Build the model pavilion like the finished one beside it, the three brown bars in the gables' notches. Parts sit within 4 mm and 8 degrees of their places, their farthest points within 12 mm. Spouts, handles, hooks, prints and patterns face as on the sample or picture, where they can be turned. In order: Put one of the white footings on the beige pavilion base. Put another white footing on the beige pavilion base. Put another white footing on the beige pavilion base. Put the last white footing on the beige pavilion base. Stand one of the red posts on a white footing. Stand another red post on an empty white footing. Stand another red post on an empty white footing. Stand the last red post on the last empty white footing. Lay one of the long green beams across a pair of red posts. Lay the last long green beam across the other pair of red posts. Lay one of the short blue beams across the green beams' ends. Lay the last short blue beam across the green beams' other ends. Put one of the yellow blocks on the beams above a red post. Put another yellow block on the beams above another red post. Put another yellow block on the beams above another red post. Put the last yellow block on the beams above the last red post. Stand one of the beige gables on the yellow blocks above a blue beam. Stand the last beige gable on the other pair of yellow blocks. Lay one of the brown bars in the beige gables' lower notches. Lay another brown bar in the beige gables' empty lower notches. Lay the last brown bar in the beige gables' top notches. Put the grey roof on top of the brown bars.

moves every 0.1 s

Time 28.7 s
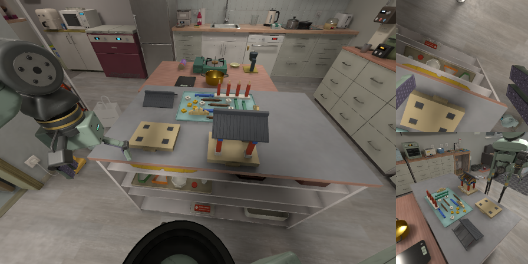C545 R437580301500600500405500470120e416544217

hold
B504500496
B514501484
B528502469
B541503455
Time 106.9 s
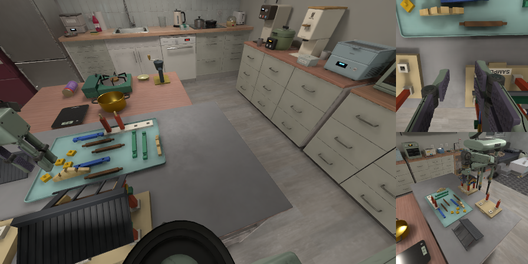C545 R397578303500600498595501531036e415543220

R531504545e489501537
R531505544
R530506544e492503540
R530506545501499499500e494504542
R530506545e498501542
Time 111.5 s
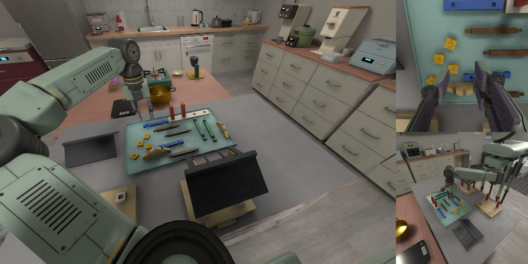C545 R443593371501600499595500531036e419545285

B500515499
B500511499
B500506500
hold
hold
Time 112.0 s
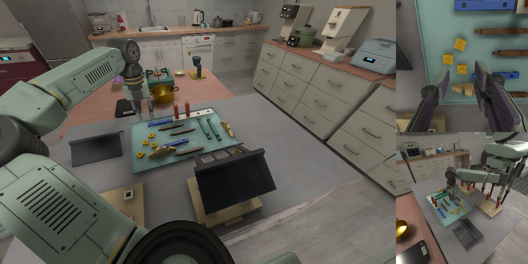C545 R443593371501600499595500531036e419545285

hold
hold
hold
R503492505
R508485511
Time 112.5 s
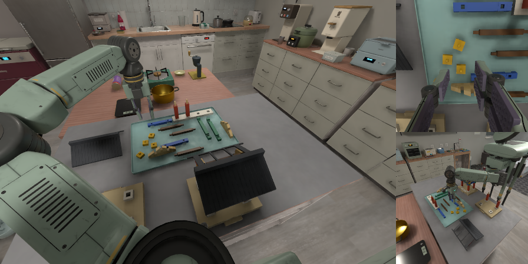C545 R444591372500600499595500531036e420545286

R514482519
R517484526
R521486534
R524491538500499500500
R526495540
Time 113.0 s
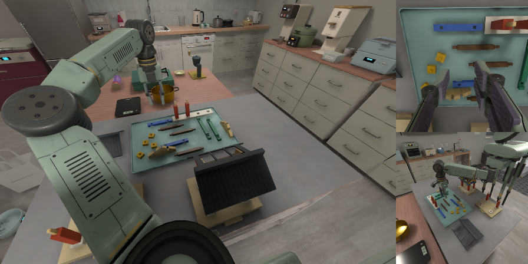C545 R455583389501600499595499532036e432542302

R526500540
R525505538
R522509534501499501500
R518513528
R514516523
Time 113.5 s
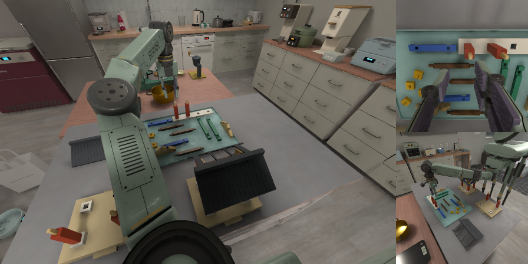C545 R467587407501600499594500533036e452547320

R508517515
R504514508
R502508503
R501503501
hold
hold
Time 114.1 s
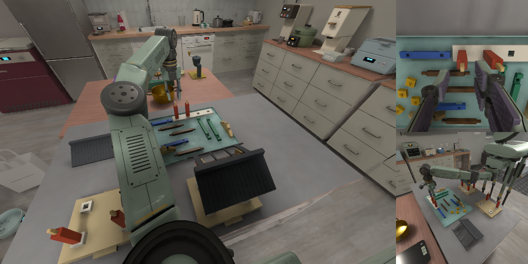C545 R468592410500600499594500533036e456550323

R500508500500499500500
R500517500
R500525500500499500500
R500529500
R499529500
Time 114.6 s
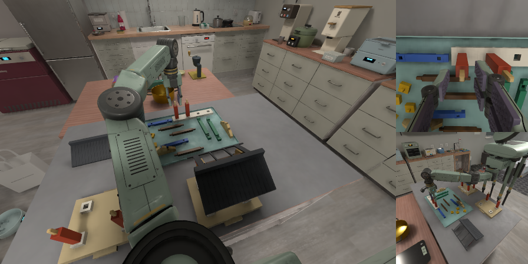C545 R469602410500600499594500534036e452554323

R500525500
R500520500
R500513500500500500475
R500508500
R500504500
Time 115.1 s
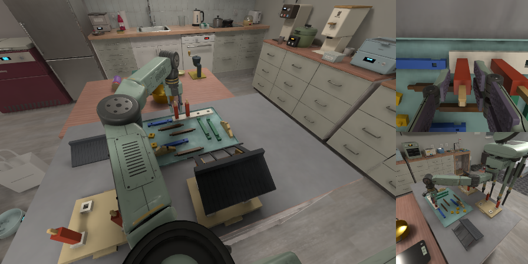C545 R469612410500600499594500534034e450558323

hold
hold
hold
hold
hold
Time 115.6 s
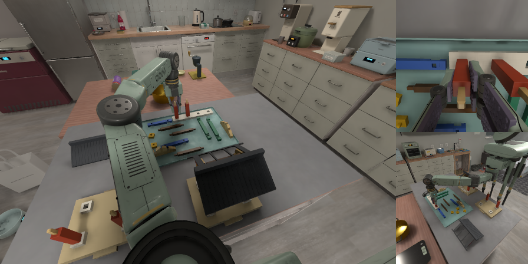C545 R468612410500600499594500534019e449559323

R500488500
R499477498
R494470488
R488470477
R482475465
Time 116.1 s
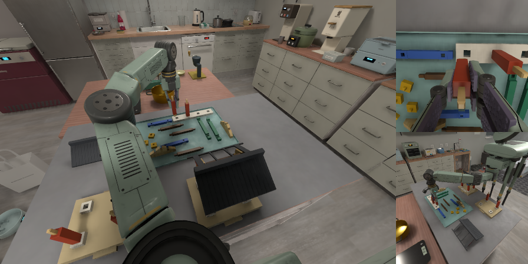C545 R466601405500600500594500534019e446552318

R478483456
R475489450499501499500
R475491450
R475493450
R475495451
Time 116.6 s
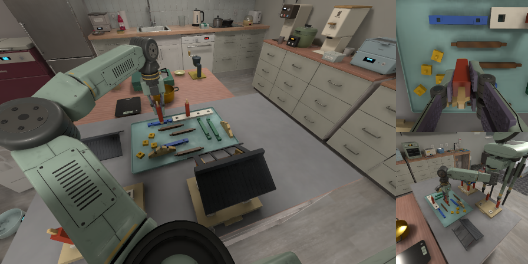C545 R453594380500600500594500533019e425545294

R475496451499501500500
R474497450
R475497450
R475498450
R474499450499501500500
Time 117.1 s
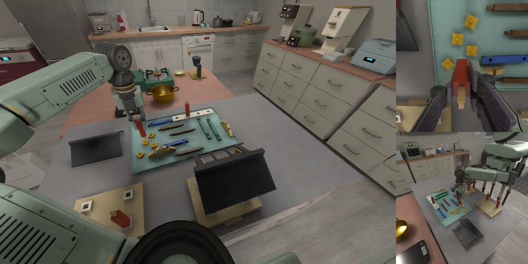C545 R440592353500600500595500533019e413543267

R475499450
R475499450499501499500
R474500449499501499500
R475501451
R474501450
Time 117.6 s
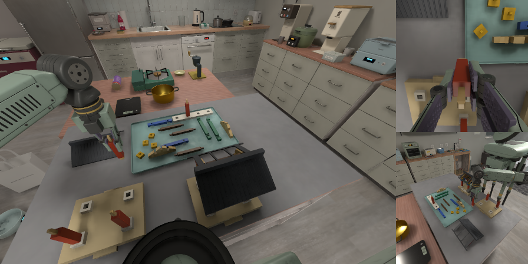C545 R426592326500600500595500531019e410546238

R475501450499501500500
R475503451
R475504452
R476505454e514508456
R481508462e517499463
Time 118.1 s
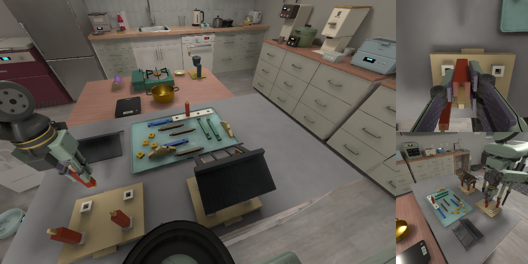C545 R413594299500600500595500530019e415552211

R485512469e515501471
R490515480e508506482
R495516491
R498510497
R500503500
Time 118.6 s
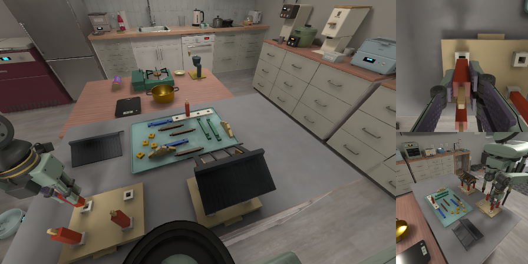C545 R408601290501600499595500530019e419554202

hold
hold
R500501500
R500503501499499500500
R500505501
R500505501
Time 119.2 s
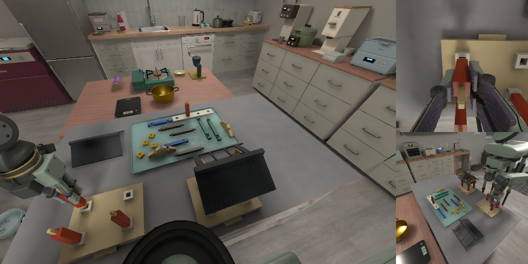C545 R408603290500600498595500531019e419554202

R501505500
R501505500
R500506500
R499506500
R500505500
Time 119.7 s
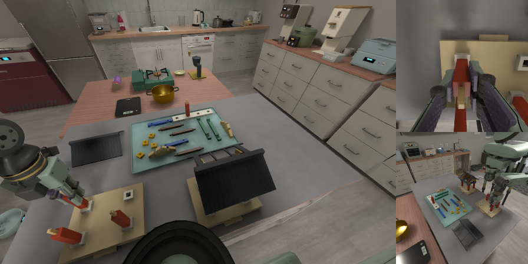C545 R408605290500600498595500531019e418556202

R500506500
R500507499
R500508499500500500500
R500508500
R500508500
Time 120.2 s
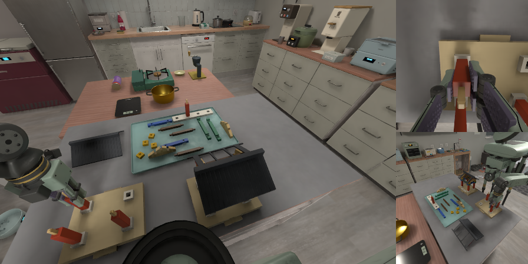C545 R408608290500600498595501531019e418557202

R500509500
R499511500
R499501500
hold
R500501500
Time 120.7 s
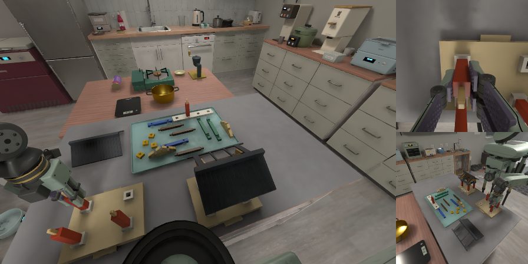C545 R408607290500600498595500531019e418557202

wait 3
R500503500
R501505500
R501506500
hold
hold
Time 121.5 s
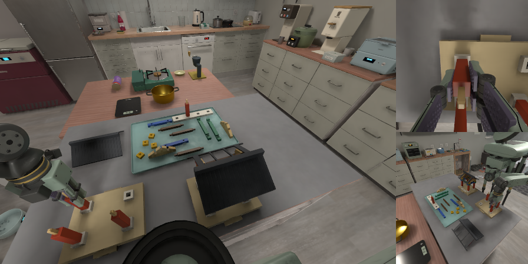C545 R408608290499600498595501531019e418557202

R500503500499500499510
R500500500500500499512
R500499500500500500500
hold
hold
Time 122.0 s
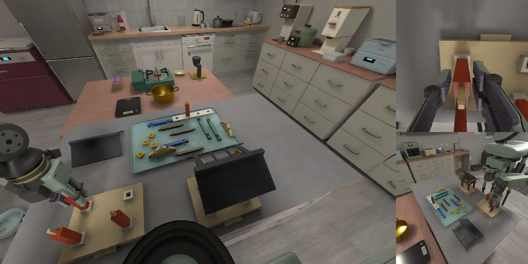C545 R408607290500600498595501531031e418557202

R500498500
R500488500
R500477500
R500466501
R502459504
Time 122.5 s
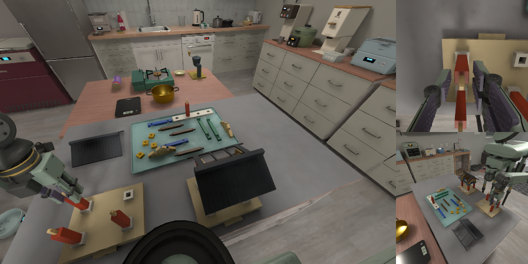C545 R408598290500600498595501531031e419552203

R509457514
R516461526500500500505
R522470537e490482537
R526479543e484493545
R527488545e485497548
